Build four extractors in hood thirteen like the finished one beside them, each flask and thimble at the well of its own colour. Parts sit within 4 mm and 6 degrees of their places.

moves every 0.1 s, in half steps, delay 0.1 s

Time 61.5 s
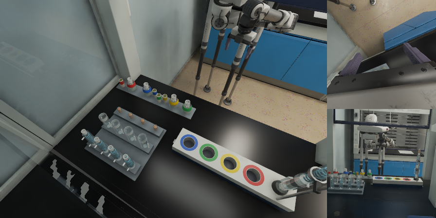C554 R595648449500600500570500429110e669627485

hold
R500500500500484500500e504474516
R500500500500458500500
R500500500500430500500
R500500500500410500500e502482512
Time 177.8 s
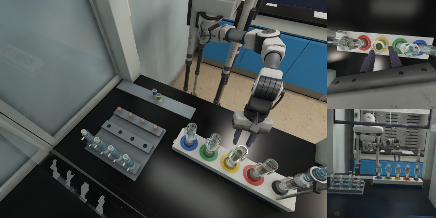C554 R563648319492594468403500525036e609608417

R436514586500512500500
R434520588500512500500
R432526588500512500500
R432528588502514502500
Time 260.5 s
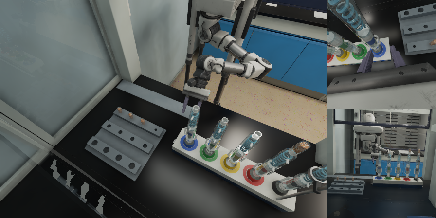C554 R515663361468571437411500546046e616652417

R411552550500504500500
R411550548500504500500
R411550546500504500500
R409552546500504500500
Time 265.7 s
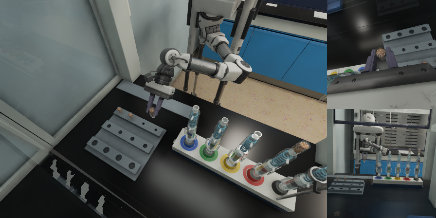C554 R486636344464572440414500551024e584634401

R574430444
R579434446
R583438446
R587442448
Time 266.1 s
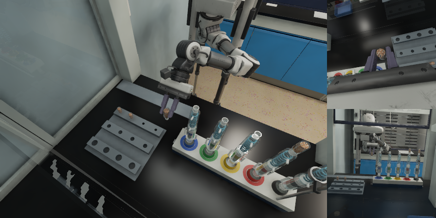C554 R503623332464571440414500551024e591628403

R591446448
R593450453500502500500
R597456455
R601460459
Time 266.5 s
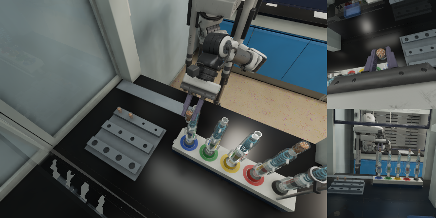C554 R520614324464572440415500552024e597624406

R605466461
R607470463e530494517
R609476467e524498513
R611484471e528496515
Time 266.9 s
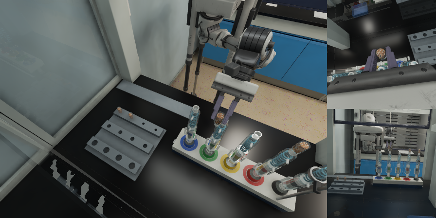C554 R541607316464572440415500552024e603622409

R611490475
R603496479
R589506482
R560512488
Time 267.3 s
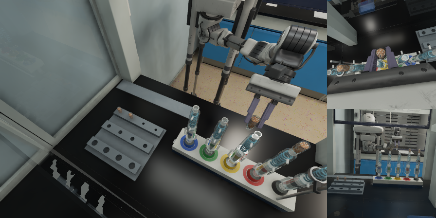C554 R562607311464572440415500552024e608621412

R538514491
R516510494
R506504498
hold
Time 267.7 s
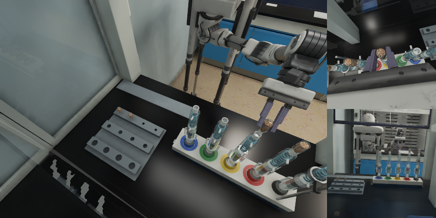C554 R567609310464572440415500552024e610622413

hold
R500510500
R500520500
R500528500
R498528500
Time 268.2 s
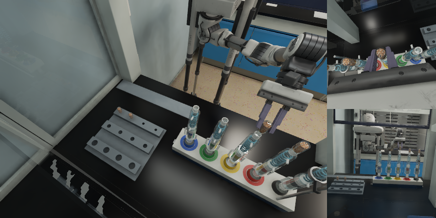C554 R567613310464572440415500552024e611624413

R500526500
R500522500
R500512500
hold
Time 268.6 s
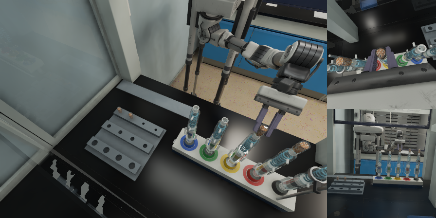C554 R567616310464572440415500552024e613627414

hold
R500502500500500500522
hold
hold
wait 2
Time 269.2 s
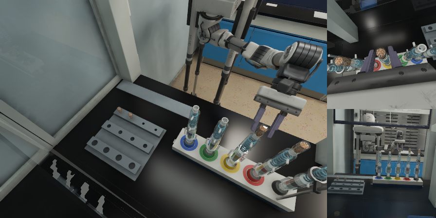C554 R567616310464572440415500552046e613628414

hold
R506496510
R513490522
R523484537
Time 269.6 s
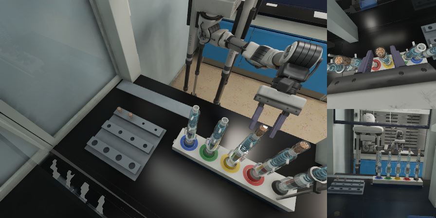C554 R569615313464572440414500552046e614628415

R525484545
R509502548
R487524550
R461546551e522554515
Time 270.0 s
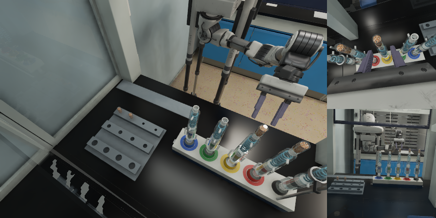C554 R570616322464571440414500552046e621631420

R445560553
R433566554
R429566554
R425564554
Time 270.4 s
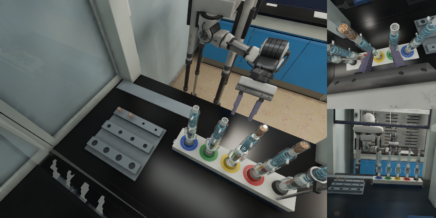C554 R557628333464571440414500552046e623643422

R421562552
R419560552
R419558552
R419556552
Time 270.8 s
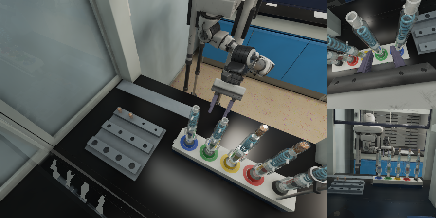C554 R539642345464571440414500552046e622651422

R417554550
R415554550
R415552552
R415550552
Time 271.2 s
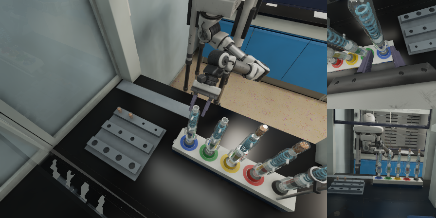C554 R524651355464571440414500552046e617656419

R413550552500500500500e455524473
R413548550
R411548550
R411546550
